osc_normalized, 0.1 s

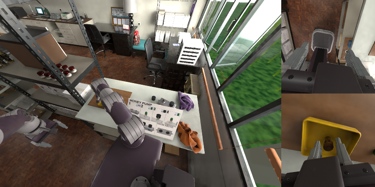R 516 -445 47, -1 0 -100, -85 -52 0, 36. L 460 -35 313, 0 0 -100, 0 -100 0, 94. Base. Head -69 52. Camera -29 -73 874, 22 -58 -79, -93 -36 0

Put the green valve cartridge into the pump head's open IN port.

[-0.011, 0.000, 0.065, 0.000, 0.000, 0.000, 0.23, 0.000, 0.000, 0.000, 0.000, 0.000, 0.000, -1.00, 0.000, 0.000, 0.000, 0.000, 0.000]
